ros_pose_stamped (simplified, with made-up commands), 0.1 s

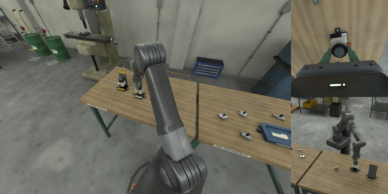R 413 538 960, 0 0 -100, -97 -23 0, 51. Base. Camera -106 54 1531, 56 44 -70, 62 -78 0
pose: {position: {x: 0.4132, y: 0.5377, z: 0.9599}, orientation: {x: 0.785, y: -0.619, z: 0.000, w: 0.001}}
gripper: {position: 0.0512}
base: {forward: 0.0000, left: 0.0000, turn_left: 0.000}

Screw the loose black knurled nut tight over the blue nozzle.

pose: {position: {x: 0.4142, y: 0.5380, z: 0.9612}, orientation: {x: 0.796, y: -0.605, z: 0.000, w: 0.001}}
gripper: {position: 0.0642}
base: {forward: 0.0002, left: 0.0000, turn_left: 0.000}
